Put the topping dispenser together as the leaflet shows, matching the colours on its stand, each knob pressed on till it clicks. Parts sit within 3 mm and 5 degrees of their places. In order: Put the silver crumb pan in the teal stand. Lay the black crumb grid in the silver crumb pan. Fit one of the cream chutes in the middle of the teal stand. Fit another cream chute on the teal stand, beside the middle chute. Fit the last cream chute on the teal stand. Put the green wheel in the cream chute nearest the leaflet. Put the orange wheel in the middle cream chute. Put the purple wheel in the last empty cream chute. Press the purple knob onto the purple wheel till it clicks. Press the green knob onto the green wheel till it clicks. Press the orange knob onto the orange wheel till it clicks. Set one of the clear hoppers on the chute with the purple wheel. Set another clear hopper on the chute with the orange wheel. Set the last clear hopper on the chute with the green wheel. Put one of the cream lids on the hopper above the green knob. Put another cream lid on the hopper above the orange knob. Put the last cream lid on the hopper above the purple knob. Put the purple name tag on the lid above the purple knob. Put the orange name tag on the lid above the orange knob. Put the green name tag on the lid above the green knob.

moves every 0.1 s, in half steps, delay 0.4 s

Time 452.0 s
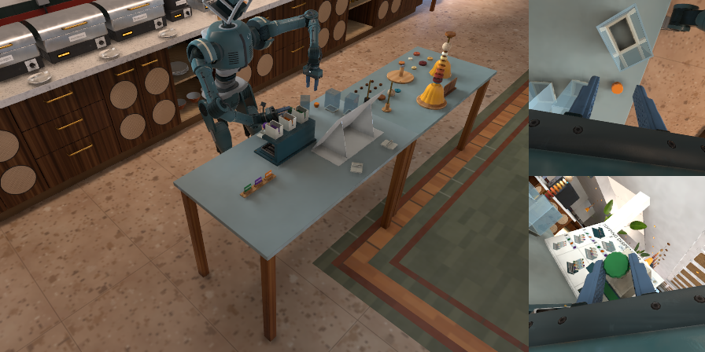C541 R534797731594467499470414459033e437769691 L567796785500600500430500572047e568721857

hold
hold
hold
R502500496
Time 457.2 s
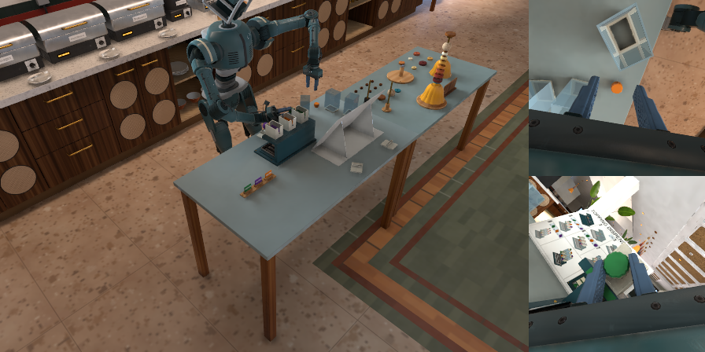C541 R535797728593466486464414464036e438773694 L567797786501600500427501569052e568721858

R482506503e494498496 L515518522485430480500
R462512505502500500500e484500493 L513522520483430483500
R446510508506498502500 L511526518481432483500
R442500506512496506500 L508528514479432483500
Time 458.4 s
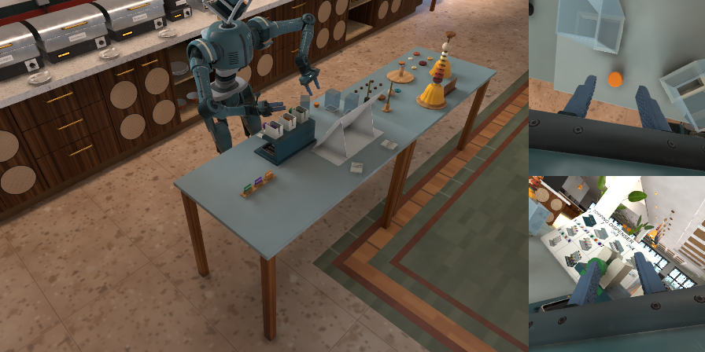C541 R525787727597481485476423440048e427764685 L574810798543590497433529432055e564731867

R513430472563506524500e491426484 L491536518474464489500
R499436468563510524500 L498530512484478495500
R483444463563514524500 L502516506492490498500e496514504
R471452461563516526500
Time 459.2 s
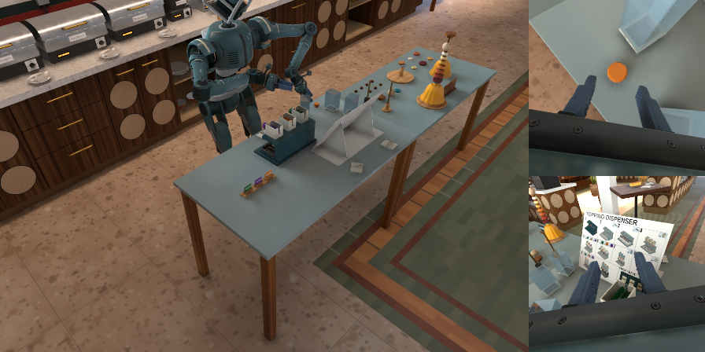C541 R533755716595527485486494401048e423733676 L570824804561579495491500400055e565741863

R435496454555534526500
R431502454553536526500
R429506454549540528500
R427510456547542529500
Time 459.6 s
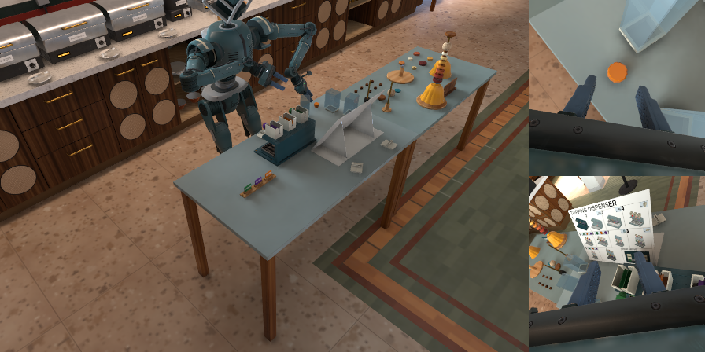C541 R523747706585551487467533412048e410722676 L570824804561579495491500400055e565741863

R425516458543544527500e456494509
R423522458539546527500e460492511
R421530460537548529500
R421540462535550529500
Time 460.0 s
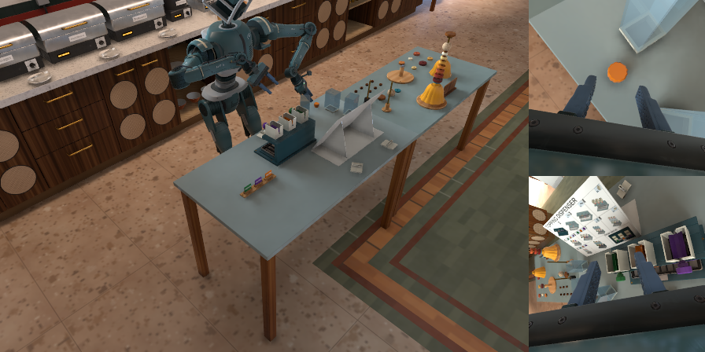C541 R508747696570571489438553442048e399719677 L570824804561579495491500400055e565741863

R423550466529550529500
R425558472525550527500
R429568478523550527500
R433578482519550527500
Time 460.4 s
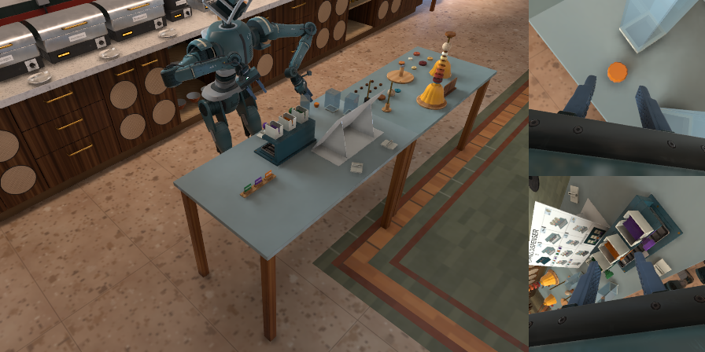C541 R491751688550586493414549485048e390718680 L570824804561579495491500400055e565741863

R438588488515550528500
R444592496513548528500
R454596501511542524500e504516498
R464596503507538520500e510516496
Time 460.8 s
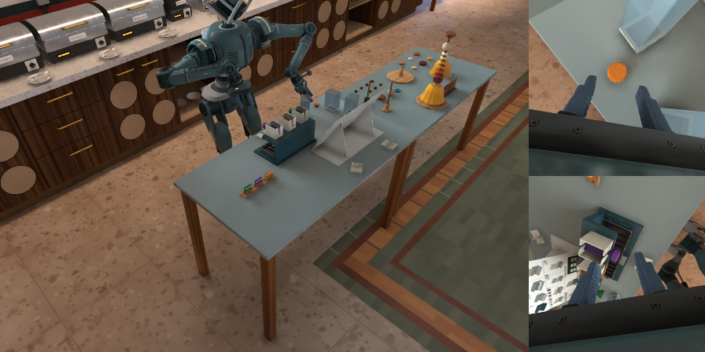C541 R475764681529596496408529527048e384722681 L570824804561579495491500400055e565741863

R476580503503528516500e508512496 L500502500
R486558502502516510500
R496528500500508504500
R498510500
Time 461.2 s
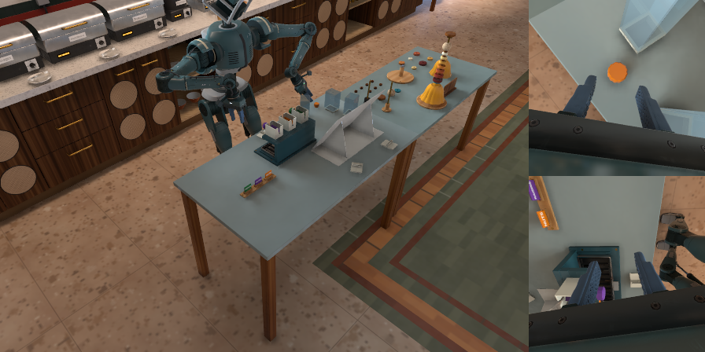C541 R463783680508600499421507560048e382726682 L570824804561579495491500400055e565740863

hold
hold
L512514498
L522528495500498498500
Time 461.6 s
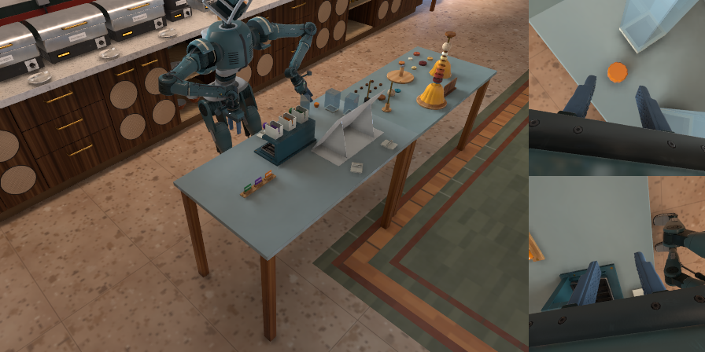C541 R459796680500600500430500572048e384728681 L570824804561579495491500400055e565741863

L530538495
L532542497
L528536497
L520526499
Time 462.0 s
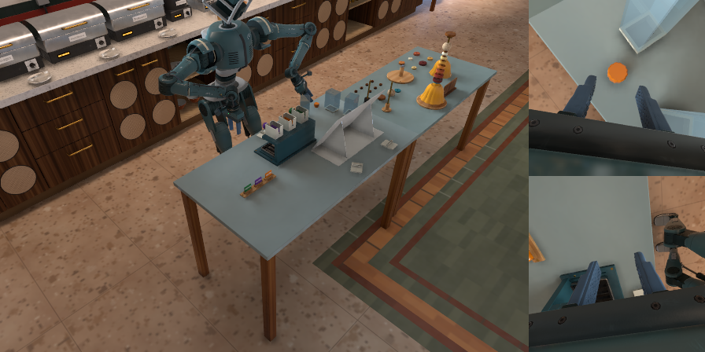C541 R459797680500600500430500572048e384728681 L571825804561579495491500400055e565741863

L512514500
hold
hold
L498500500
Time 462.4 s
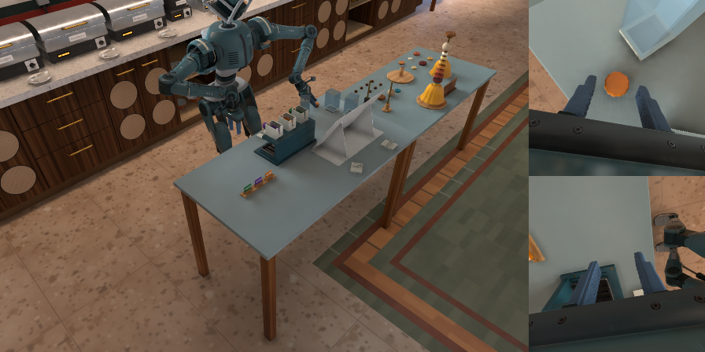C541 R459797680500600500430500572048e384728681 L578834803562578495492500400055e566744860

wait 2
L500500500500500500460
L500500500500500500460
L500500500500500500460
L500500500500500500468
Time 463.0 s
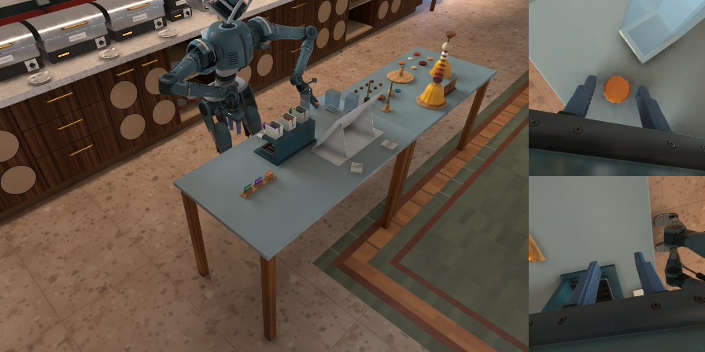C541 R459797680500600500430500572048e384728681 L579836803562578495492500400055e566744859

hold
hold
L498488502
L494464504
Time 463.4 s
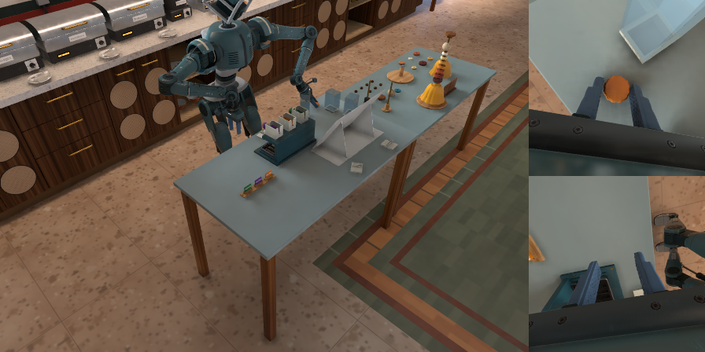C541 R459797680500600500430500572048e384728681 L579836803562578495492500400033e566744859

L479458523
L450474554
L430496574
L426510578
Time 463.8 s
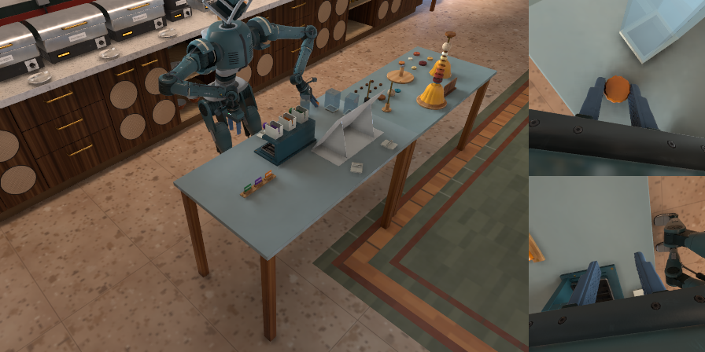C541 R459797680500600500430500572048e384728681 L579834803562579495492500400032e566744860

L436516568
L452516552
L471510531
hold
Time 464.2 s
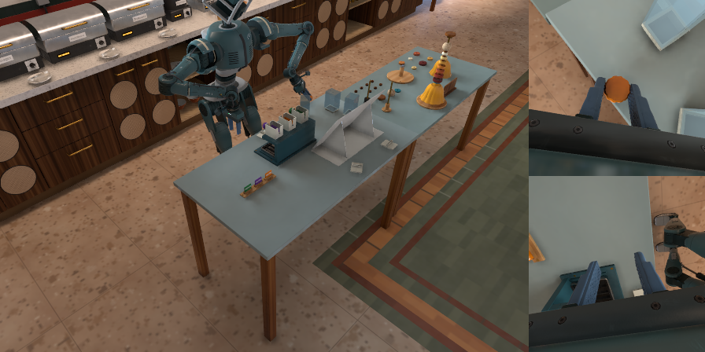C541 R459797680500600500430500572048e384728681 L567829815562578495492500400032e562741870

L498502502
hold
hold
B500497500
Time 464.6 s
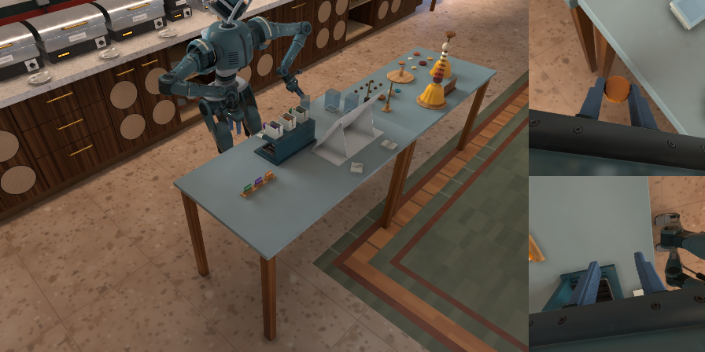C541 R459797680500600500430500572048e384728681 L558832825562578495492500400032e559742875

B500491500
B500483500
L498498498500500500500 B500476500
B500474500
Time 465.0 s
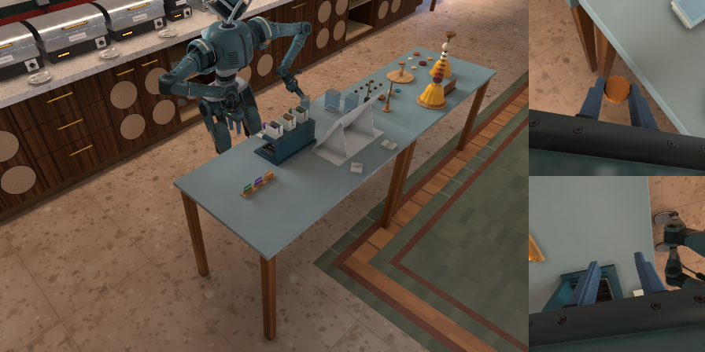C541 R459797680500600500430500572048e384728681 L558832825562578495492500400032e559742875

B501478500
B501485500
hold
hold
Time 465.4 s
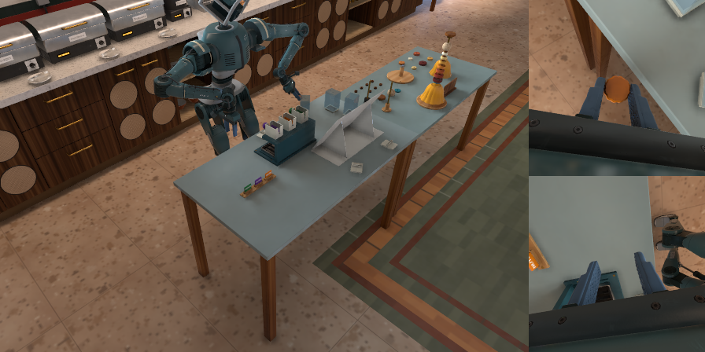C541 R453797675500600500430500572048e380728676 L553832819562579495492500400032e554742870

hold
hold
hold
hold
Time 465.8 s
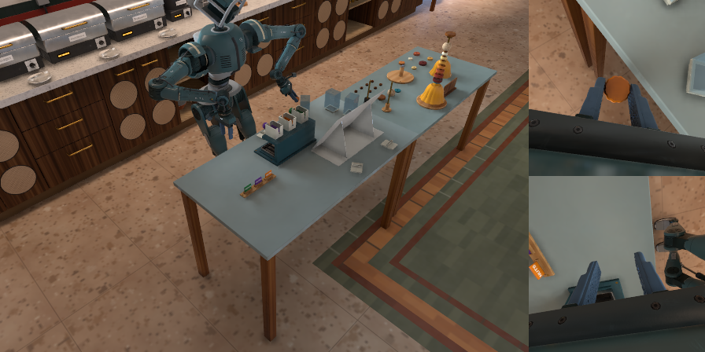C541 R449797670500600500430500572048e375728671 L549832815562578495492500400032e549742865

hold
L495498472498508498500
L488496440498520496500e511528472
L481494415496534492500
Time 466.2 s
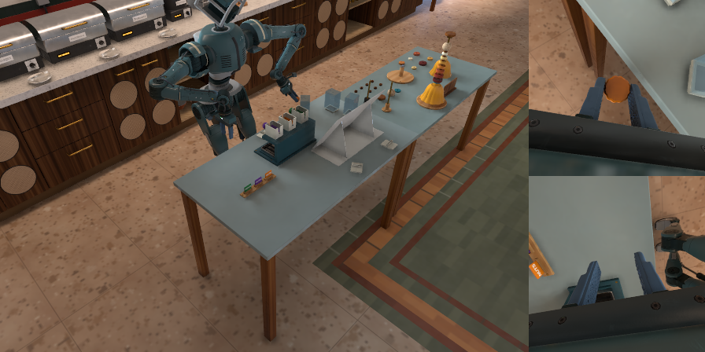C541 R450797671500600500430500572048e375728671 L549832815562579495492500400032e550742866

L477490403494544486500
L473484401491552480500
L467480407491556478500
L463474415491556472500e501528478
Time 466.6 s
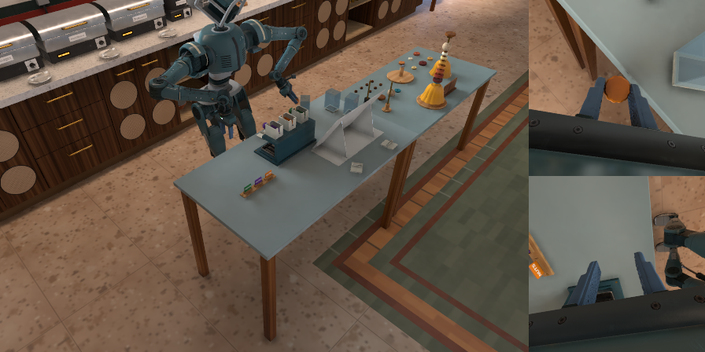C541 R450797671500600500430500572048e375729671 L547832807563577488482499402032e551745862

L463472421489556468500
L462470425489556466500e496524486
L462470427489554462500e497522484
L462468429487550458500e497524478
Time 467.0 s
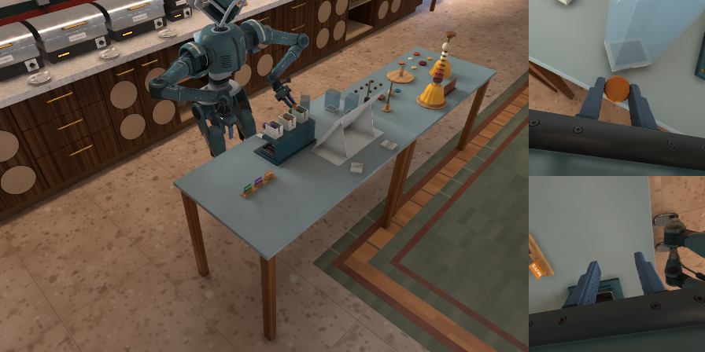C541 R450797671500600500430500572048e375729671 L541828786563566459446500416032e553753853

L462468431485548454500e495524482
L460466433484546452500e495526478
L460466433482542451500e501522466
L460464433480538449500e503520456
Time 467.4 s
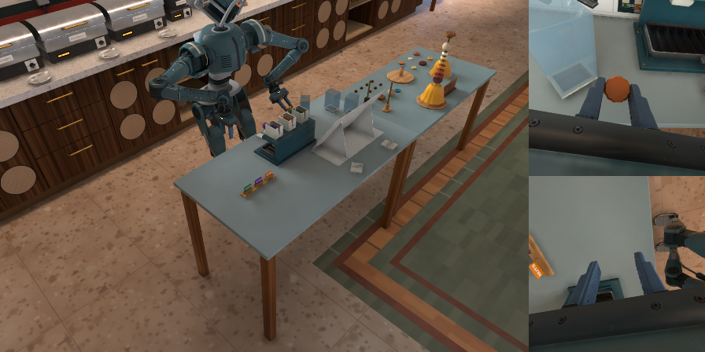C541 R450797671500600500430500572048e375728671 L533821770555545430418513444032e553758849

L458462433478534447500e502520450
L458462431476530447500e502520444
L458462429476528449500e500516440
L458462427474524449500e498514434
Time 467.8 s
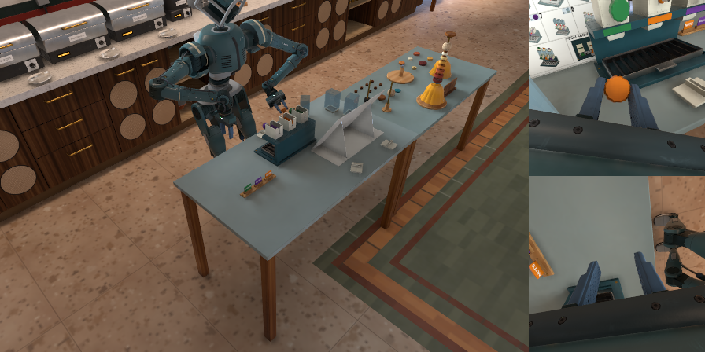C541 R450797671500600500430500572048e375729671 L524814755540517410414540469032e552764843

L460460423472520451500e496514428
L465462417475516457500e494512426
L473466417479512463500e492506428
L492478432485508474500
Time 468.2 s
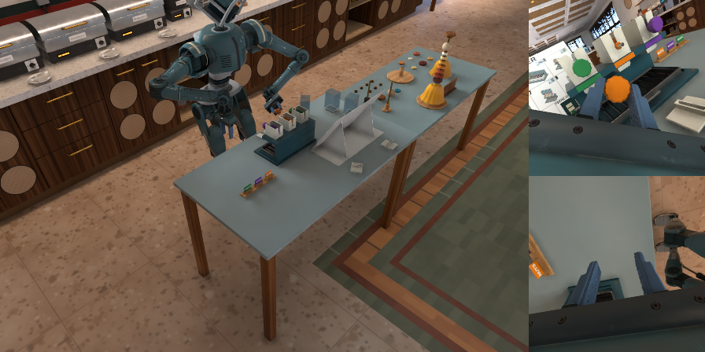C541 R450797671500600500430500572048e375728671 L515806740520489403430567478032e552768831

L510488452492504488500
L513496476496500496500
L506498492
hold
